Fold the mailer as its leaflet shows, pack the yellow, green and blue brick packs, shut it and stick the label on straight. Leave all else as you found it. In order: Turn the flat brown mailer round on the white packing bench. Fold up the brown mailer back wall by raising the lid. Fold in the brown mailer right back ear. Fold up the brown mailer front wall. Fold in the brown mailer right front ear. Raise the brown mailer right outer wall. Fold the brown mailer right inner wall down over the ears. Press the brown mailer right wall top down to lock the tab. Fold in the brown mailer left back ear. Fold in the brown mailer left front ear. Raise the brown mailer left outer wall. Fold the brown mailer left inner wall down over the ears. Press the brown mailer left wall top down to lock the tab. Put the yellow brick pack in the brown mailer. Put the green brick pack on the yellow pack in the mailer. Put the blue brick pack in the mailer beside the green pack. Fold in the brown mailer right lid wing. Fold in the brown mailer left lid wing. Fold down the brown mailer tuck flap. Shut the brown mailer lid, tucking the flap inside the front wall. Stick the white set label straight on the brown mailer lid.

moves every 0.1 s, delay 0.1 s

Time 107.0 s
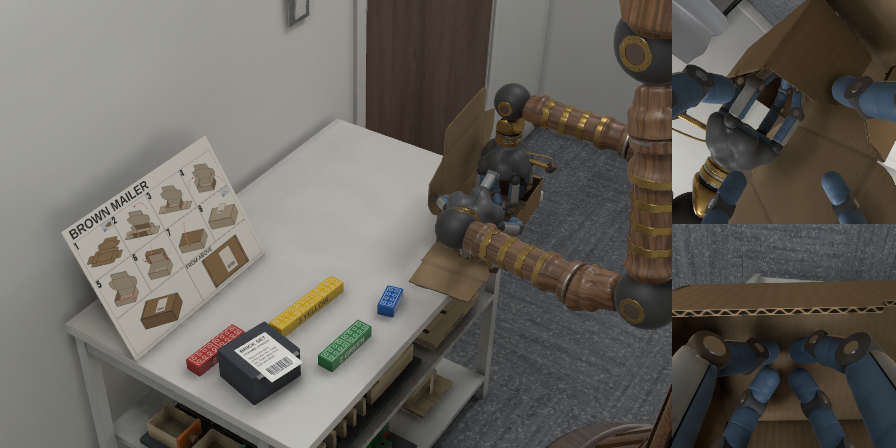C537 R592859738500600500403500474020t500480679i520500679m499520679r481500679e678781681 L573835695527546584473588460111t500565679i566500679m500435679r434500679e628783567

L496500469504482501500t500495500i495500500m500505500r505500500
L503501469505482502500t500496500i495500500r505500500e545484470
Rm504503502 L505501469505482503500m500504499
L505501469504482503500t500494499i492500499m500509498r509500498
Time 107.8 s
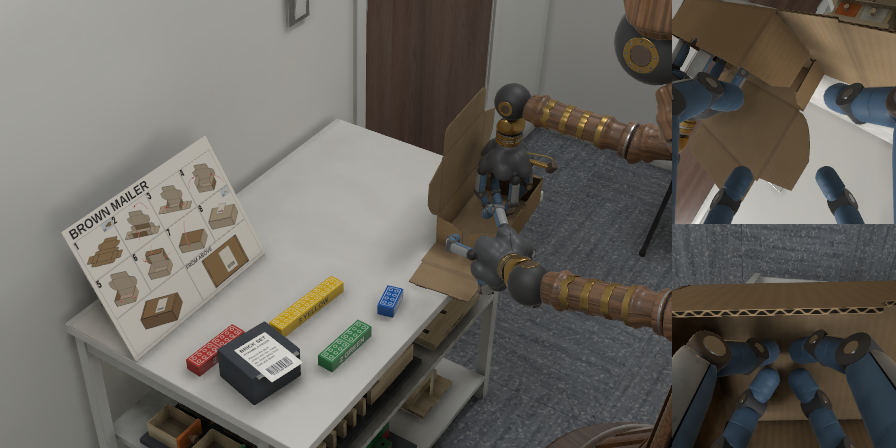C537 R592859738500600500403500474020t500480679i520500679m499520679r480500679e678781681 L573835668477535591488591461098t500559679i559500678m500441679r441500679e661767544

L501501495
hold
hold
hold
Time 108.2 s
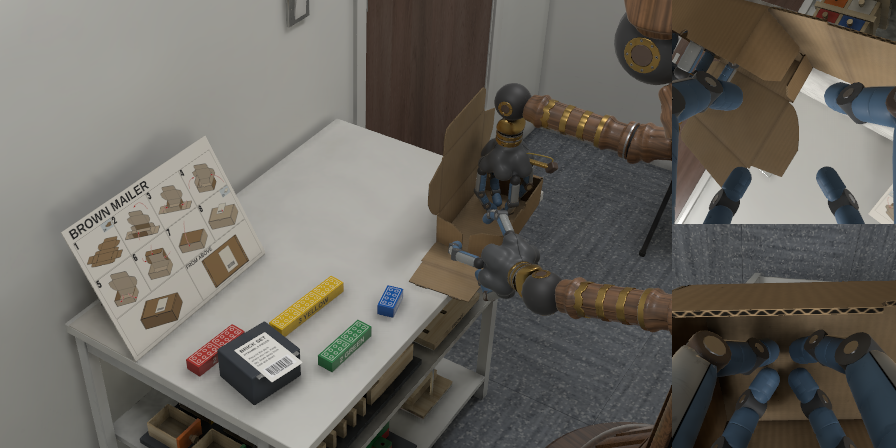C537 R592859738500600500403500474020t500480679i520500679m500520679r480500679e678781681 L573835667474534590489592462099t500559679i559500679m500440679r441500679e663766544

hold
Rt500494502
Ri503502502m505503501 L500499502
hold
Ri503503502
Rt500495503r496501502
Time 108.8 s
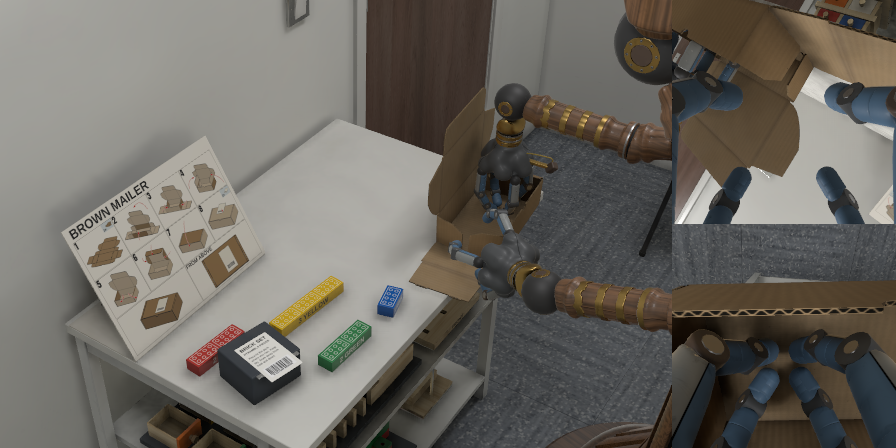C537 R592859738499600500403499474020t500480678i520500679m502520679r480500679e678781681 L573834667474534590489592462099t500559679i559500679m500440679r441500679e663766544

hold
Rm502503502 Le498500496
Rt500495503 Le492500490
Rm501503502 Le487500486
Le486500485
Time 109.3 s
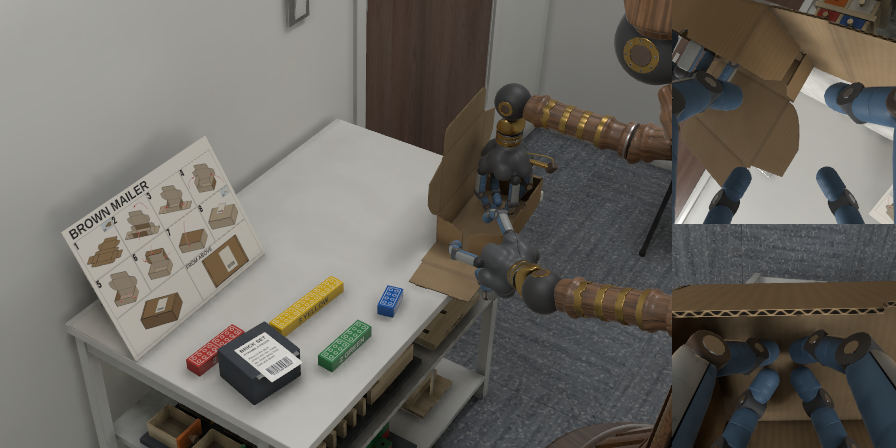C537 R592859738500600500403500474020t500480679i520500679m502520679r480500679e678781681 L573834667474534590489592462099t500559679i559500679m500440679r441500679e659766540

Rr497501502 Le485500485
Rm500503502 Le485499485
Le485499486
Le485499487
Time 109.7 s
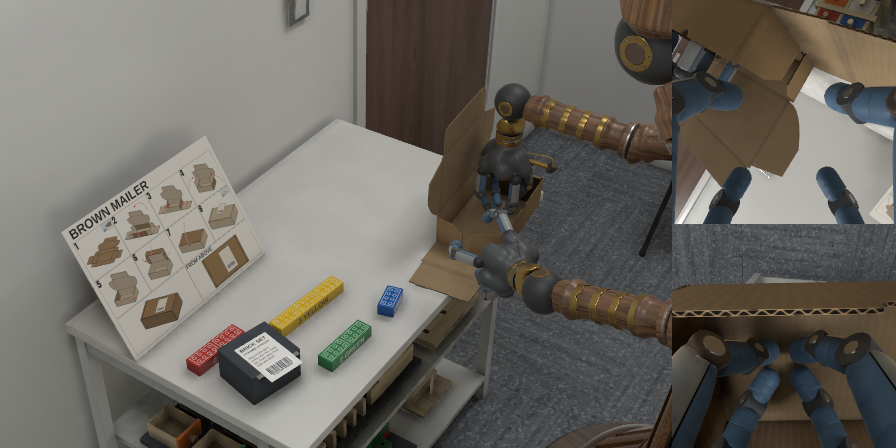C537 R592859738500600500403500474020t500480679i520500679m502520679r480500679e678781681 L573834667475534591489592462099t500559679i559500679m500440679r441500679e653766534

Rm499503502 Le484499487
Rt500496502 Le484499487
Le484499488
Rm498503501 Le483499488
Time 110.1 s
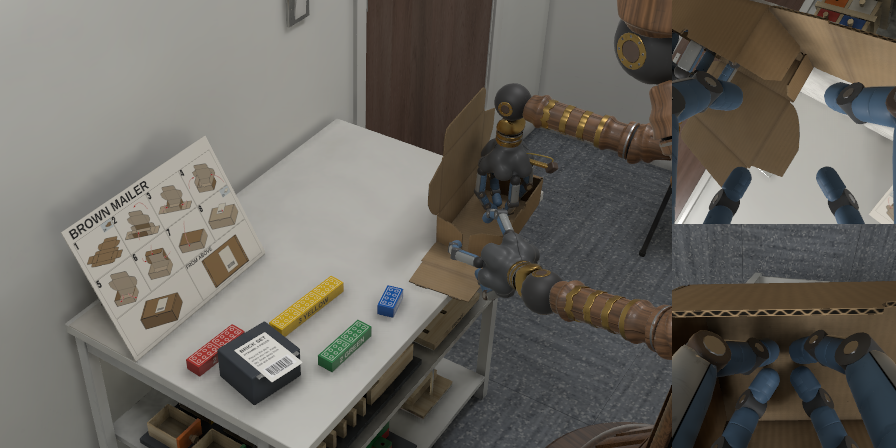C537 R592859738500600500403500474020t500480679i520500679m502520679r480500679e678781681 L573834667475534591489592462099t500559679i560500679m500440679r441500679e646765528

Rr497500501 L498503491e491497489
Rm497503501 L493509471e509492492
Rm497502502r497500502 L490516460e519492498
L490524464e518498507
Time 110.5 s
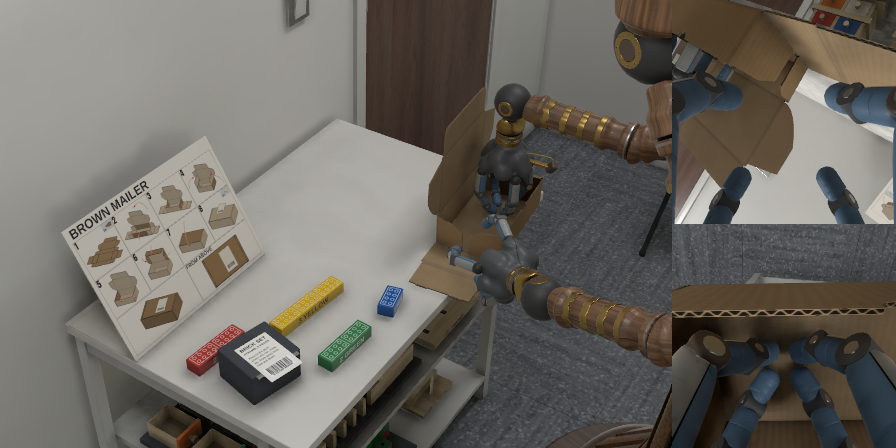C537 R592859738500600500404500474020t500480679i520500679m502520679r480500679e678781681 L571837659474534590489592462099t500559679i560500679m500440679r441500679e647763525

Rm497502502 L492532478e511506516
Rm496502501 L495538496e503513525
L497534512e495516526
L496521526e489516521
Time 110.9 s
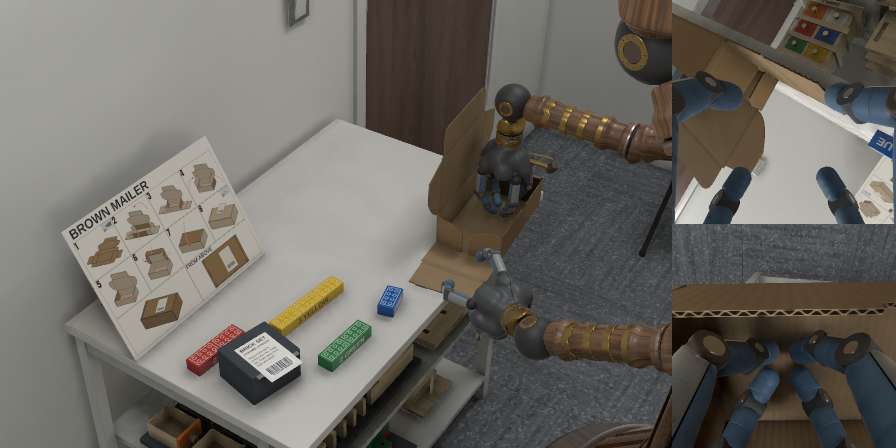C537 R592859738499600501404500474020t500480679i520500679m501520679r480500679e679781681 L568851652474533591489592463099t500559679i560500679m500440679r441500679e649768535

L495507531e486512514
Rr498500501 L495496529e485507506
L496485521e487502496
L499473511e491495483
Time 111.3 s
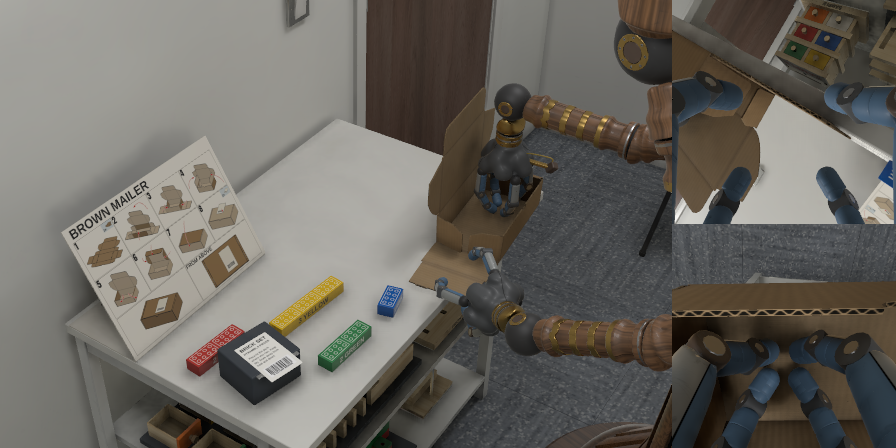C537 R592859738500600500403500474020t500480679i520500679m500520679r480500679e678781681 L565852664474534591489592463099t500559679i560500679m500440679r441500679e644771538

Rm497503502 L501465505e491490475
L503462506e489489474
L506463510e487491477
L508465514e489494484
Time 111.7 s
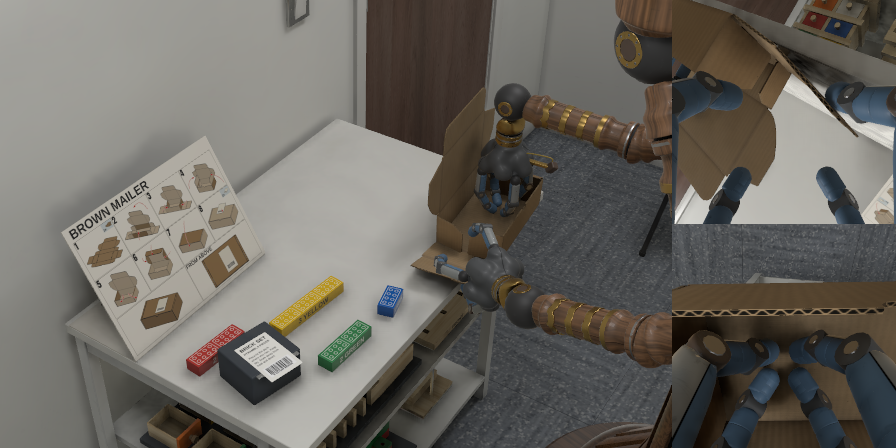C537 R592859738500600500404500474020t500480679i520500679m500519679r480500679e678781681 L566838666474534590489592462101t500560679i560500679m500440679r441500679e638767527

Rm498503502 L510467517e500497495
L511468521t500498499e517500508
Rr498500502 L513470523e527503518
Rt500497502 L515474526e528504523
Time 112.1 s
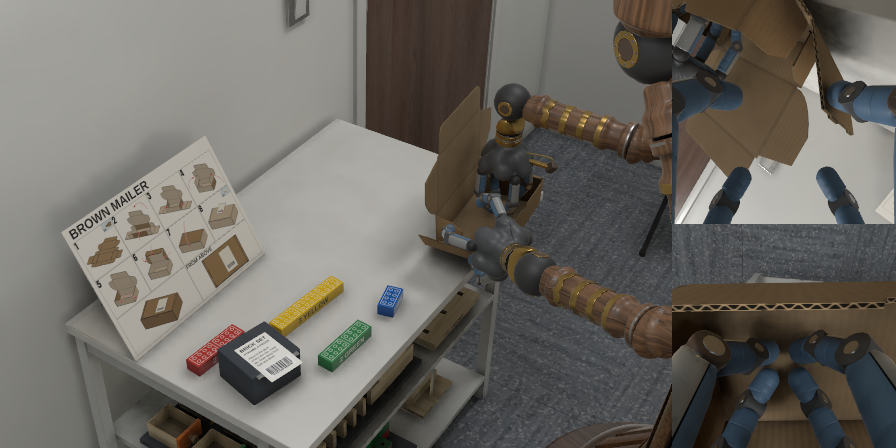C537 R592859738500600500404500474020t500480679i520500679m500519679r480500679e678781681 L570824674474534590489592462101t500561679i560500679m500440679r441500679e644767530

L516479529e525505525
Rm498504501 L516483531t500498500e521505526
Rr498499501 L517487532e518505526
L518490533t500498500e516505526
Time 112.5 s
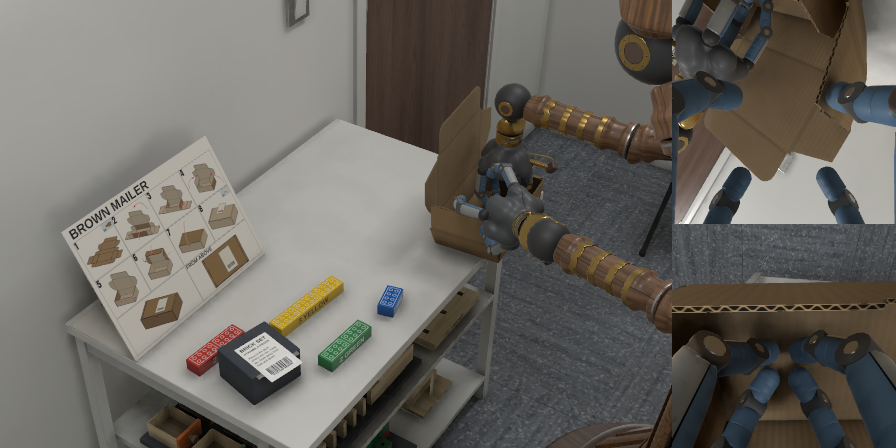C537 R592859738500600501403500474020t500481679i520500679m500520679r480500679e679781681 L577815686474534590489592462100t500560679i560500679m500440679r441500679e654769541

L511494518
L494501488
L481509465
R502514498i503501502 L476516458
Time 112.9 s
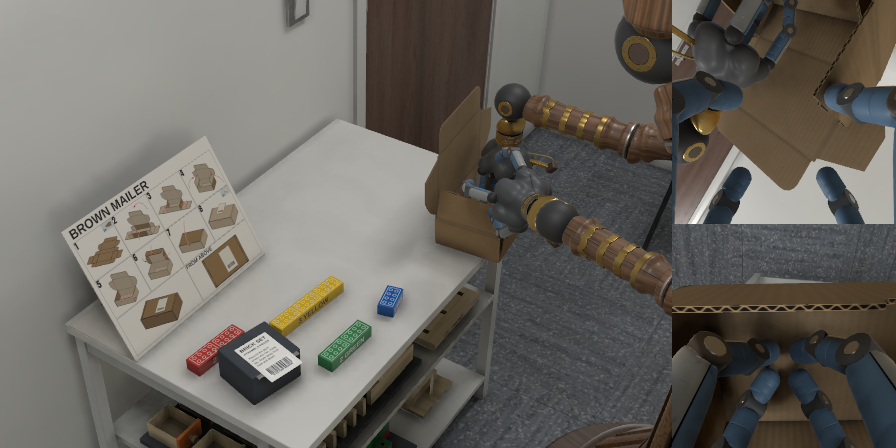C537 R592859738500600500403500474020t500481679i520501679m499521679r480501679e678781681 L578814688474534590489592462099t500559679i560500679m500440679r441500679e653768539

Rt500496502m500502501 L476522461e468493464
L479527466e465493467
Rt500496502m500502502r499498501 L481525466t500501500e466491468
L482516460498499498500e478486469
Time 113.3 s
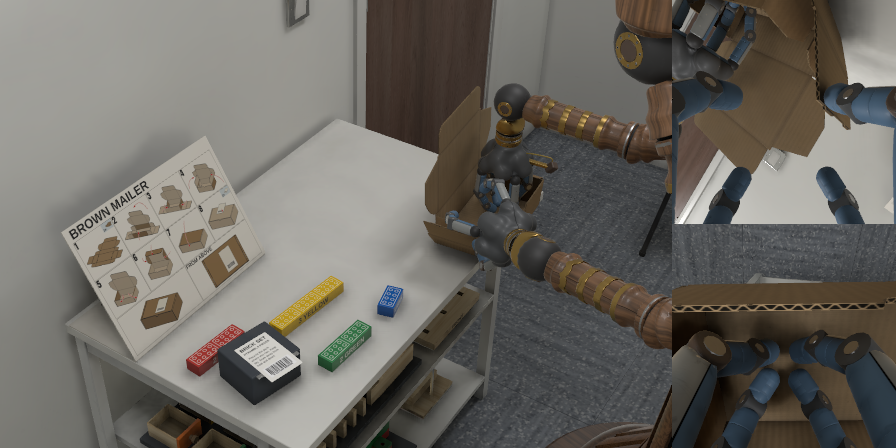C537 R592859738500600500403500474020t500481679i520500679m499520679r480500679e678781681 L569824671475534591489592463099t500559679i560500679m500440679r441500679e638765524

L483509460496499493500e497487479
Rm501502502 L487509473494499488500e509496498
L490512486492499484500e510505511
Rr499499501 L491513493491499483500
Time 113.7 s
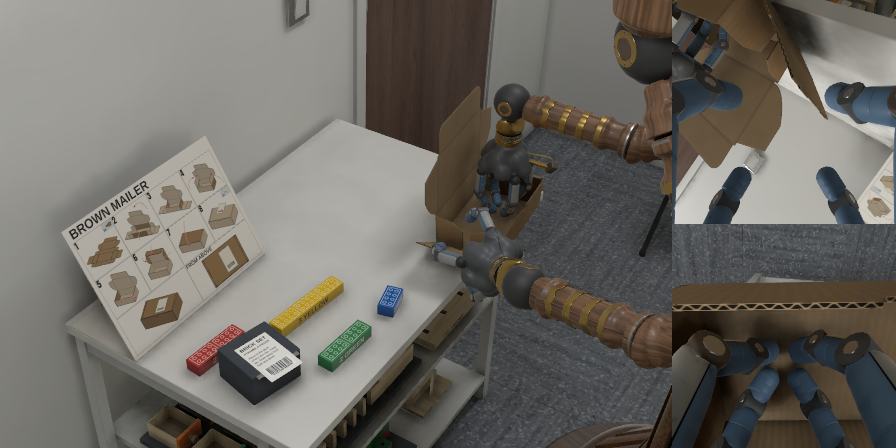C537 R592859738500600501403500474020t500480679i520500679m499519679r480500679e678781681 L563829656479542588501590457100t500559679i560500679m500440679r441500679e639762520

L490514495490499483500
Ri503502502 L491514495490499483500
L491514495491499483500
Rt500497502m502503501 L491514495491499483500
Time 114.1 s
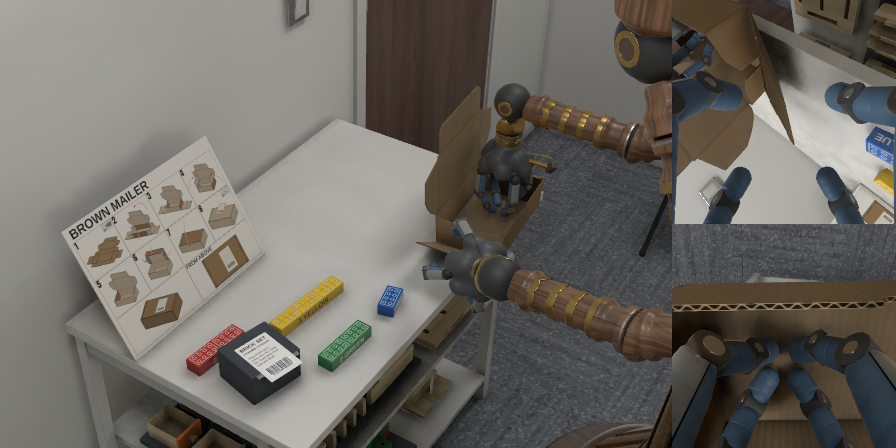C537 R592859738500600500403500474020t500480679i520499679m499519679r480500679e678781681 L559835653491558581525580446100t500559679i560500679m500440679r441500679e637767527

Ri503503502 L491513495490499483500
L491513495490499483500
Rt500497502 L491514496491499483500
L492514496491500483500
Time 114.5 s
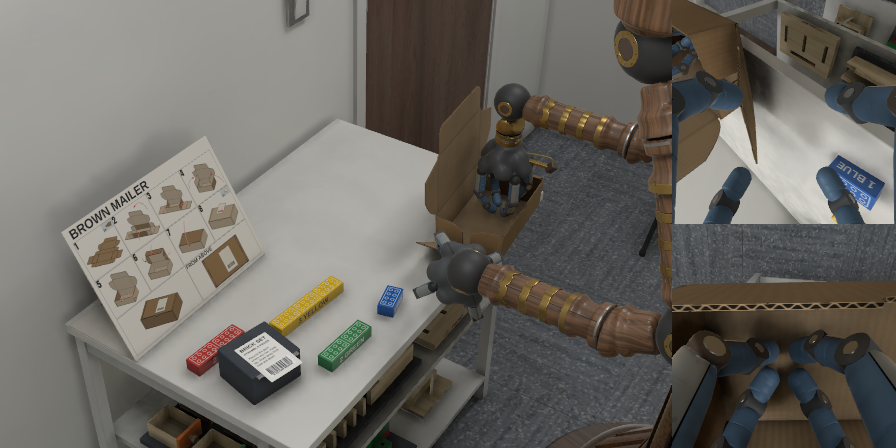C537 R592859738500600500403500474020t500480679i520500679m499520679r480500679e678781681 L556842650506568573545563437100t500559679i560500679m500440679r441500679e629773536

L493511497492500485500
Rm503503501 L496506499
Rt500497501 L499501501498500498500
hold
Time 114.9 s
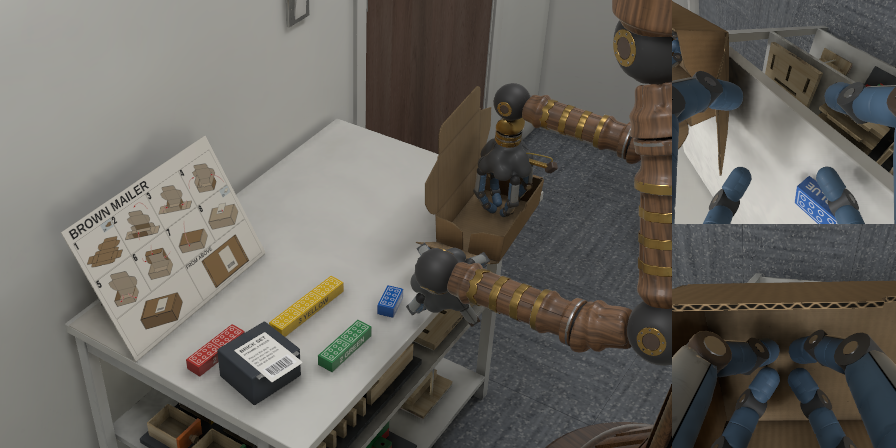C537 R592859738500600500403500474020t500480679i520500679m500520679r480500679e678781681 L553846648518572567555549433100t500559679i560500679m500440679r441500679e624777542

hold
L501506514498503501500
L502512527497506502500
Ri503503502m500502502 L502511533496507502500
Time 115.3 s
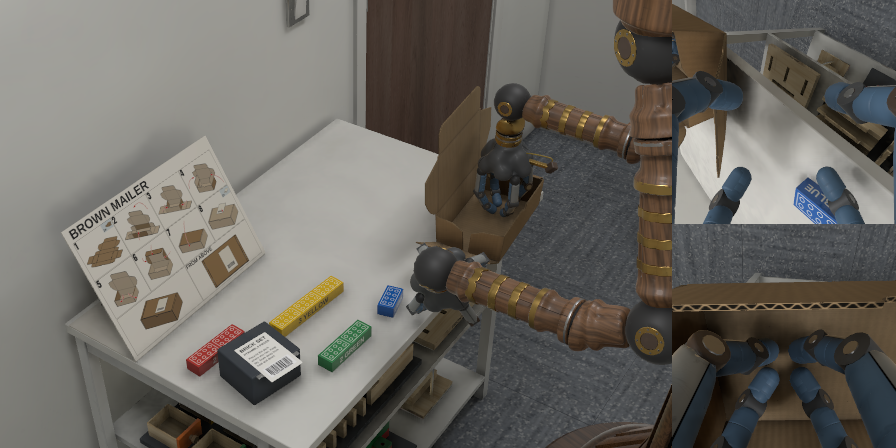C537 R592859738500600500403500474021t500480679i520500679m501520679r480500679e678781681 L554847652520573565553548430100t500559679i560500679m500440679r441500679e621779546

Rt500498502 L503507531497507501500
L506496528502506499500
Rm500502501 L508487525506505498500
Rr499500500 L510484523507506497500
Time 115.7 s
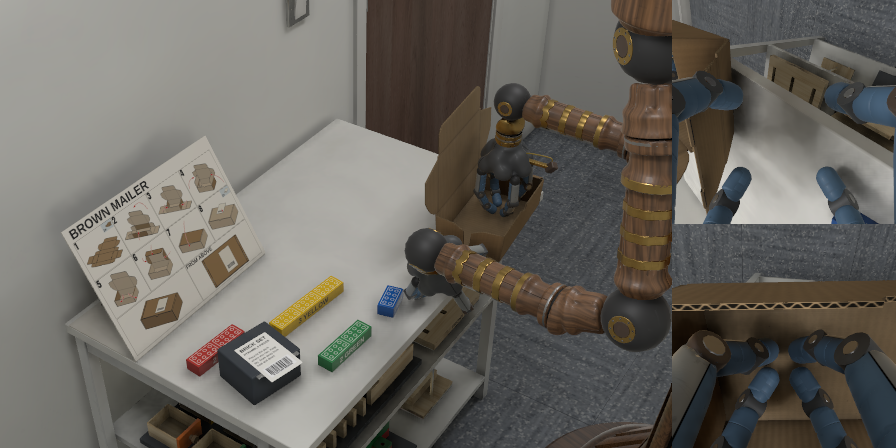C537 R592858738500600500403500474021t500480679i520500679m501520679r480500679e678781681 L555848664526573563546548425100t500559679i560500679m500440679r441500679e616781555

Rt500498501i503504502m499501501 L510486525508506496500
Rt500498501 L511489526508506496500
L511490527507506496500i500499501
L513495527506504497500
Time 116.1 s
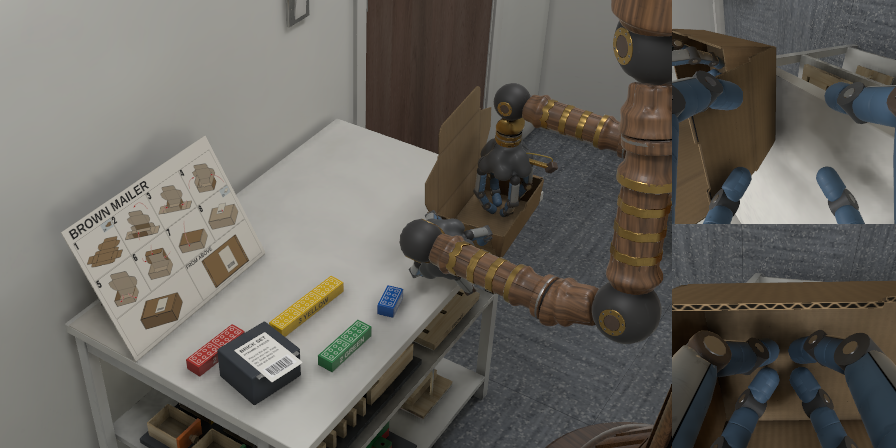C537 R592859738500600500404500474021t500480679i520500679m501520679r480500679e678781681 L560842676536564568541555427100t500559679i560500679m500440679r441500679e614783563

Ri503504501m499501501 L515500527504501498500
L516502525503500498500
Rm498501501 L515501524502500498500i501500500
Rt500499501 L513502522501500499500
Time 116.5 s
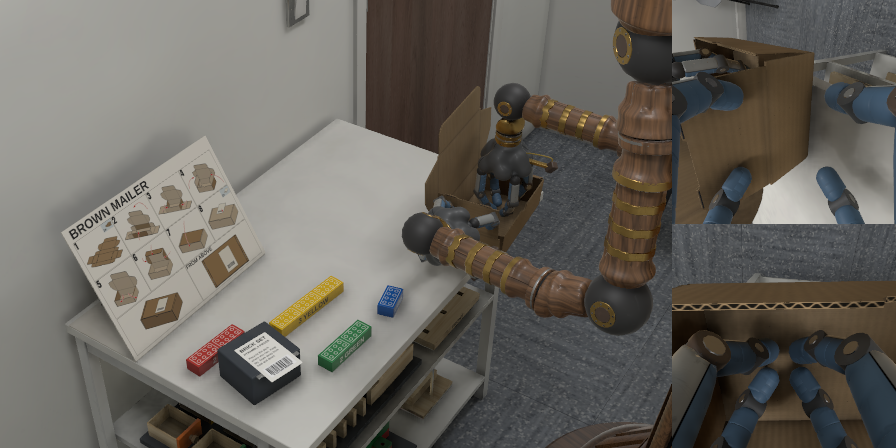C537 R592859738500600500403500474021t500480679i520501679m501520679r480500679e678781681 L567842688540558571542558430100t500559679i559500679m500440679r441500679e613784567

Ri503502502r500501500 L512502520
Rm498500501 L511501520
L511501520499500501500
Ri503501502m497500501 L511502517495500503500i502499500
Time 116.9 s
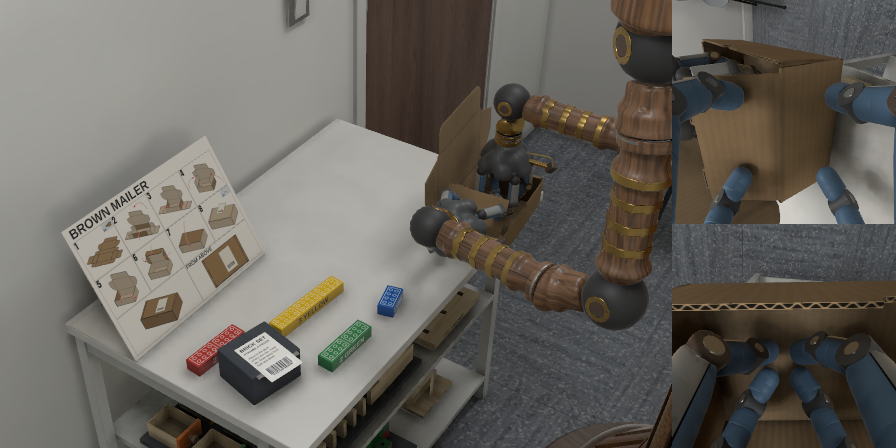C537 R592859738500600500403500474021t500480679i520501679m501520679r480500679e678781681 L570842696540557572542558430099t500559679i559501679m499441679r441500679e612784571

L509502513490500506500t500498500i499499500m501501500r502500500
L506502510487500508500t500496500i493500499m501506500r507500499
Ri504501502 L505503508484500509500t500490498i484500497m500515497r515500497
L504504508483500510500t500484496i475500494m500523494r525500494
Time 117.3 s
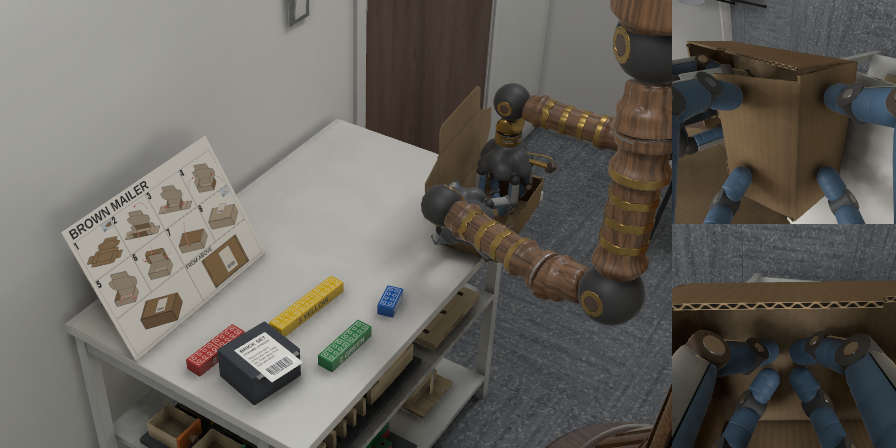C537 R592859738500600500404500474021t500480679i520501679m501520679r480500679e678781681 L573844700534570562538551422093t500557679i557500679m500444679r442500679e611784575

Ri504500502 L504504507483500510500t500499501i500500501m500500501r500499501
Rt500500501m496500501 L503504508483501509500t500502501i502501501m500497502r501498500
L503506508483501509500t500501501i502501501m500497502r501498500
L501509506483500510500
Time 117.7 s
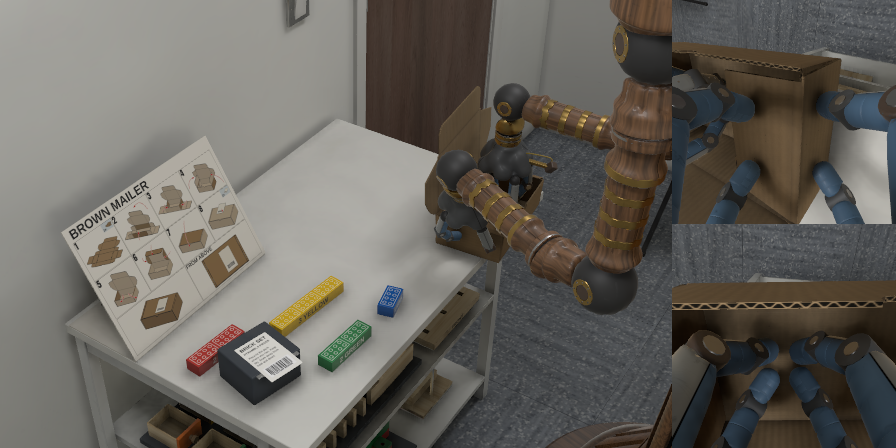C537 R592859738500600500404500474020t500480679i520501679m500519679r480501679e678781681 L573846702524588542532534411081t500552678i549500678m500451678r447502678e610785585

L501510505484500510500t500496499i495500499m500505499r506499499
Ri504499502m497502501r500499500 L500510505485500509500t500496499m500504499
Ri504498502 L499511504485500508500t500495499i495500499m500504499r505499499
Rm499503501 L499511503486500508500i497500500m499502500r502499500
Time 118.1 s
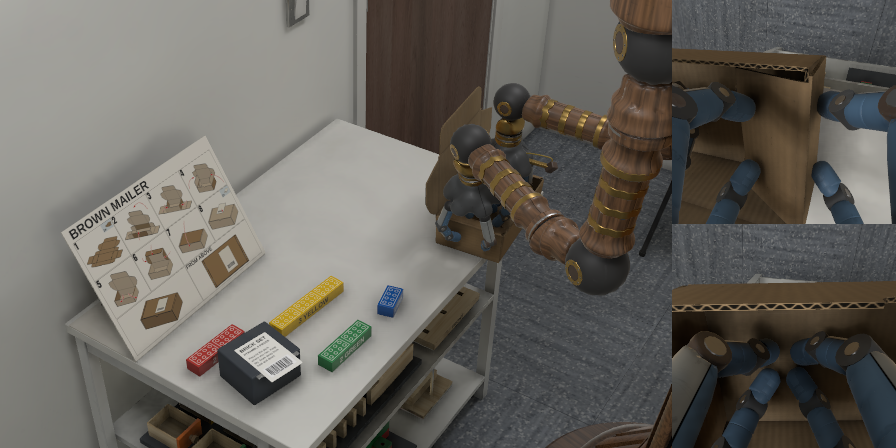C537 R592859738500600500403500474018t500481679i520502679m498518679r480501679e678781681 L573850703512597521528517406074t500549677i545500677m501456677r452502677e609784596

Ri504497502 L498510502488500507500
L498509501489500507500t500496500i496501500m499503500r503499500
Rt500498501i504496502m500503501 L498509501491500506500r504499500
Rm500504501r500499501 L498508500494500504500t500498500r503499500
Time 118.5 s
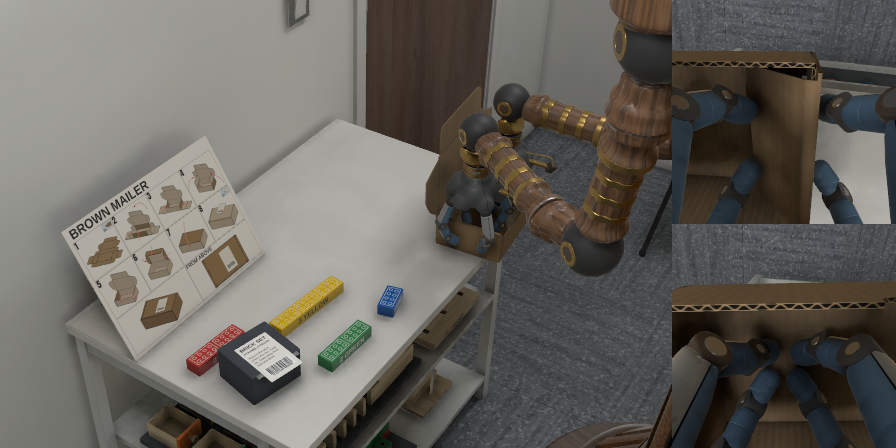C537 R592859738501600500403501474018t500481679i520502679m498519678r480501678e678781681 L572854703502600504527503404068t500545677i542500677m500458677r454501677e609782605

Ri504495502 L497507499t500497499i495500499m500504499r505499499
R503514498m501504502 L497506498t500496499i495500499m500504499r505499499
Rr499499501 L498506497i495500499m500504499
Rt500498501i503495502 L499504498t500500501i499500500m500500501r500499500
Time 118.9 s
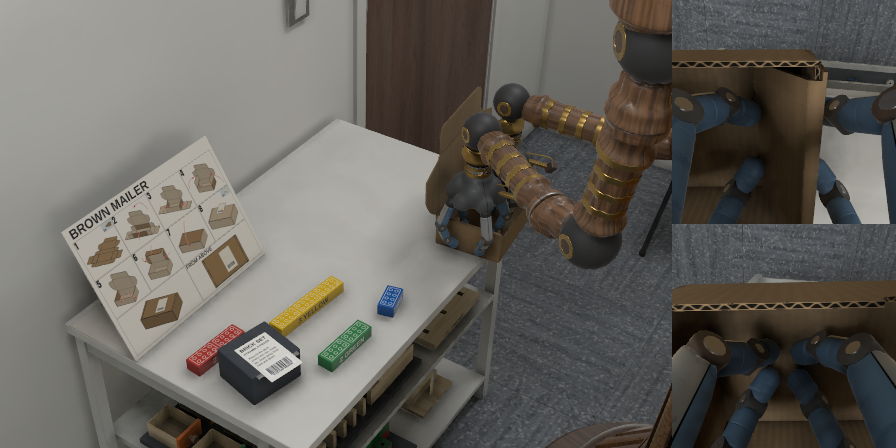C537 R592859738500600500403500474020t500481679i520502679m499520678r481500679e678781681 L571857703500600500527500404060t500542677i539500676m500462676r459501676e609782606

Rm502503502
Ri503494502
hold
Rt500498502
R500500500500500500500m503504502
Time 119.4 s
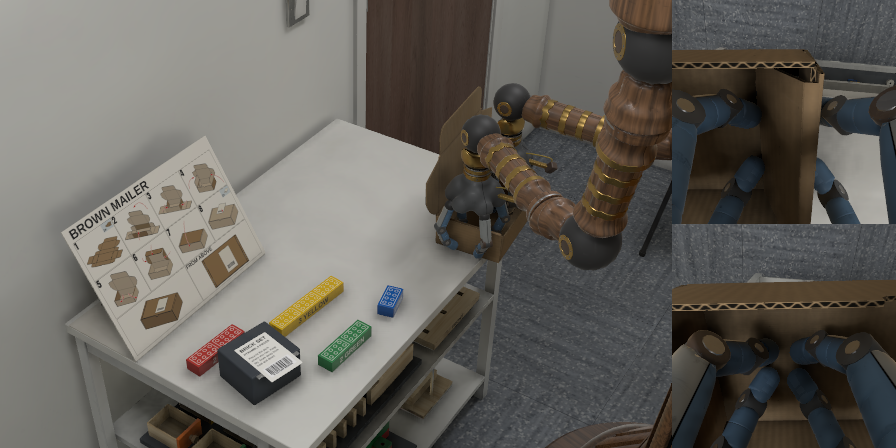C537 R592859738500600500403500474020t500480678i520500679m499519678r481500679e678781681 L571857703500600500527500404062t500542678i539499676m500461677r459500676e609782606

hold
Rm502502501 Li500501500
Rt500500499i500501501m500499500 Lt500500499i499501500m499501499r501500500
Rt500501499i499502500r500501499 L501499499t500499499i498501499m499502499r502500500
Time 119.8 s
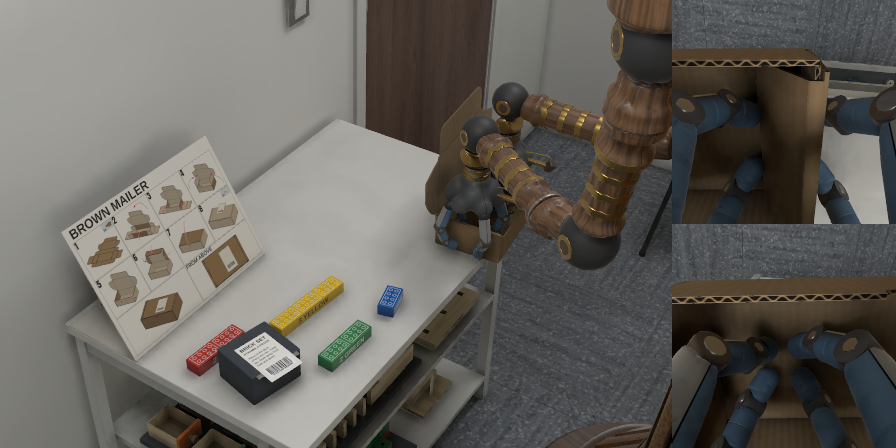C537 R591858739500600500403500475023t500479680i522496680m501522680r480499679e678781681 L570858703500600500527500404062t500542678i539499677m501461677r459500677e609782606

Ri499503500m499499499 Lt500498499i497501499m499503499r503500499
Lt500497499i495501498m500504498r504500498
Ri500503500m499499499 Lt500497499i495501498m500505498r505500498
R502504499 Lt500494499i491501498m500508498r509500498
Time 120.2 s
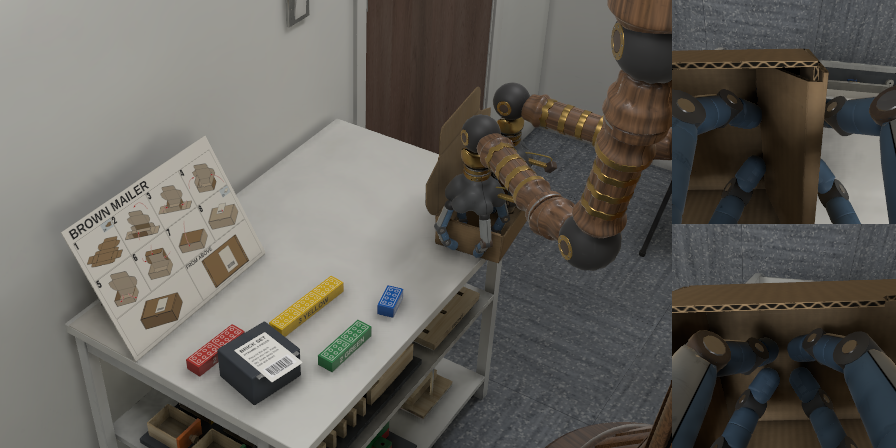C537 R592858738500600500403500474021t500480679i520498679m500520679r480500678e678781681 L571857703500600500527500404057t500541676i537499676m500464676r459501676e609782606

R503507498 L501499498t500494499i491501498r510499498
R505511497i501502500 Lt500493499i492501498m500507499r511499497
R506515497500499500500 L501500499t500492498i492501498m500507498r512499496
R505516497i502502501 Lt500492497i491501497m500509497r513499495
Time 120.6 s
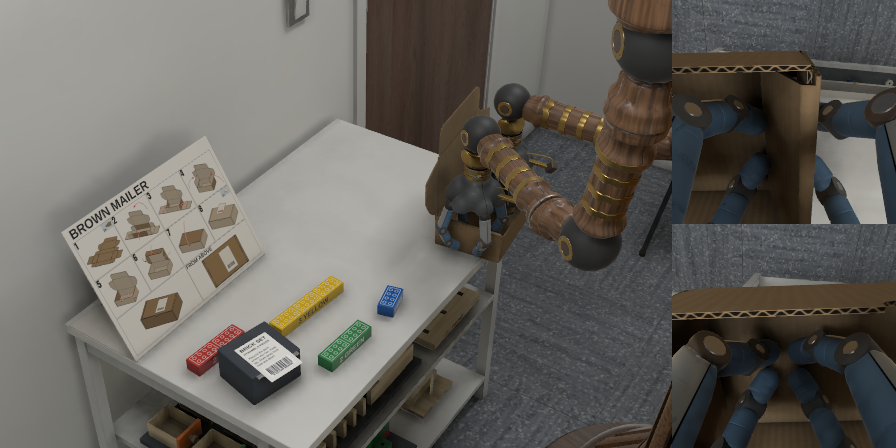C537 R592859738499600501403500474018t500482678i519500678m500520678r480501678e679781680 L571857702500600500527500404045t500535676i530499675m500471674r465501676e609782605

Rm501500501r500499501 Lt500491497i491501497m499509497r514499495
Rt500499501i499500500m501499500r501499500 Lt500493498i494501498m499506498r511499497
Rt500504499i493499497m500493497r507499497 Lt500497500i499502501m498501501r505498499
Rt500508496i487499493m500487493r513499493 Lt500498500i502502502m497498502r503498500
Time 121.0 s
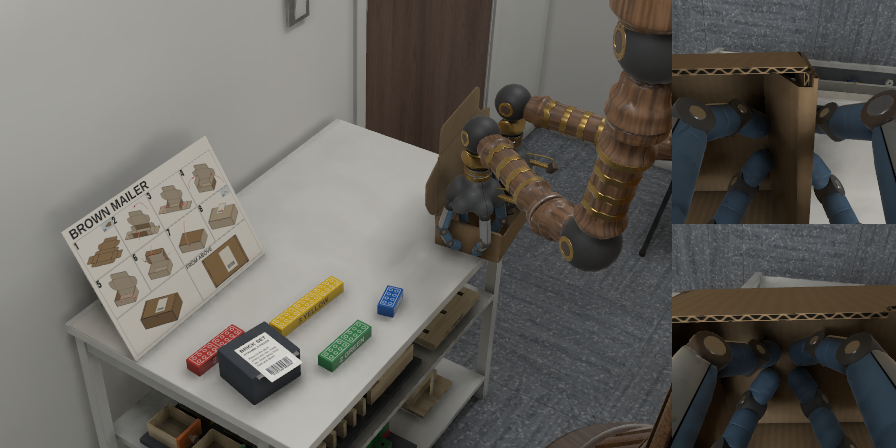C537 R592859738500600501404500473016t500482677i519501677m500518678r481501678e679781680 L571857702500600500527500404040t500533676i527499674m501474674r467502676e609782605

R504513497i488499493m500488493r512499493 L500500500t500489495i490503495m497510495r516498493
R501510496i493500496m500493496r507500496 Lt500487494i487503493m497513493r519498491
R500508496t500502500i494500497m500494497r506500497 L500500499t500484493i483502492m498517491r522497490
Rt500504498i492500495m500492495r508500495 L500499498t500484493m497517492r522497490
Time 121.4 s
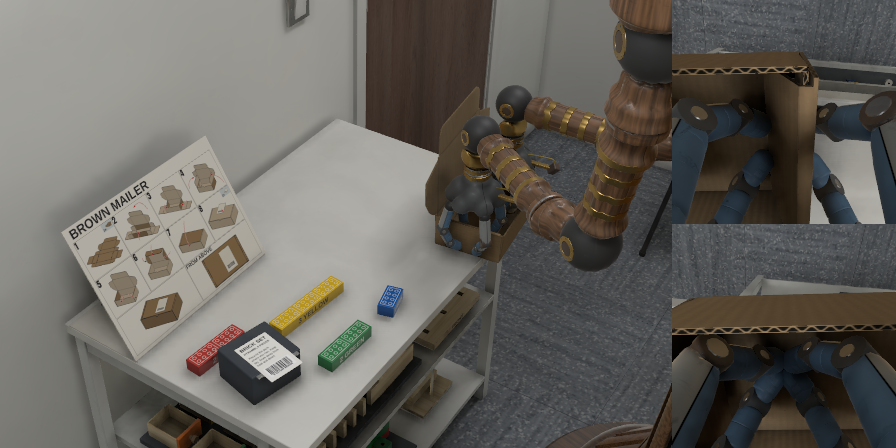C537 R594860739501600501404501474003t500489673i511500674m500511674r488500674e679781680 L570857702500600500527500404038t500532676i526499674m501475674r468502676e609783605

Rt500504499 L500499498i485503493m497517492r522497490
Rt500503499i493500496m500493496r507500496 L500499499t500486493i487504494m496515492r520497490
Rr507500496 L500498499
L500497499t500488494i490503495m497512493r518497490
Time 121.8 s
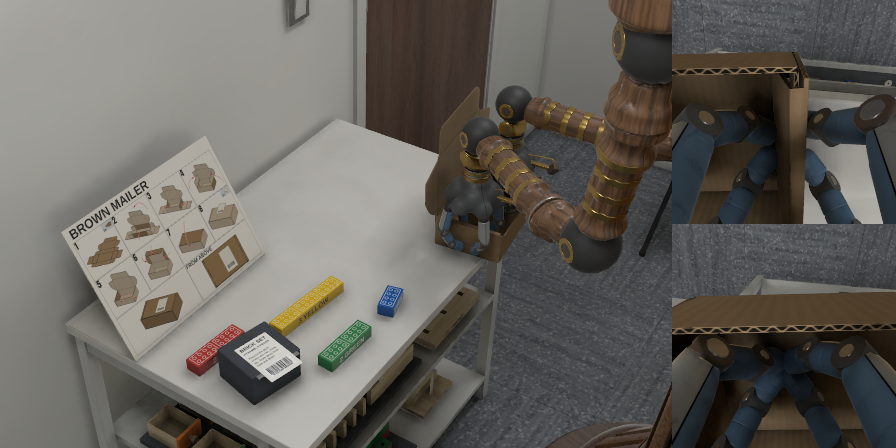C537 R594860739501600501404501474002t500489673i511500673m500511673r489500673e679781680 L570857701500600500527500404023t500526674i518500672m500483671r475502674e609783604

L500497499t500489494i491502495m497511493r518497490
L500497499t500486494i487502494m498515492r521497489
L500497499t500487493i487501493m498516491r520498488
L500497499t500488494i487501493m498516491r520498488
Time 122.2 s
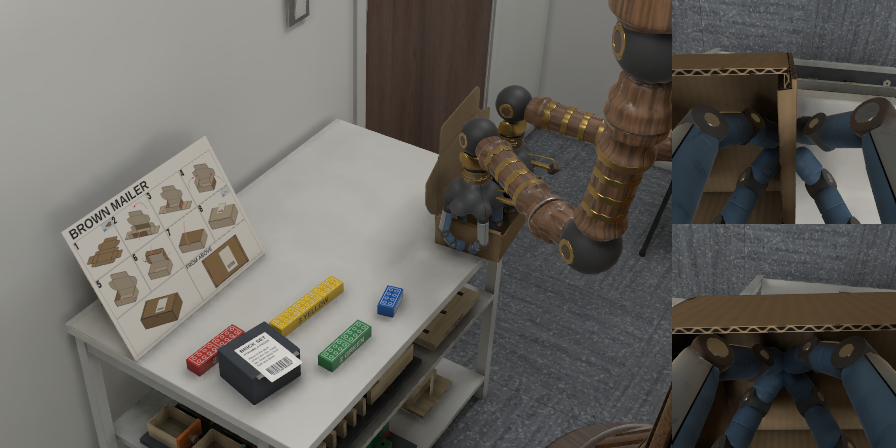C537 R593860739501600501404501474002t500489673i511500673m500511673r489500673e679781680 L569857700500600500527500404014t500520673i514500671m500486670r481501672e609783603

L499497499t500487493i486502492m498517489r520497488
L499496498t500487492i485502490m498518487r520496487
L499496497t500487492i483502489m497519486r520496487
L499497497t500487491i482503488m497521485r520496486
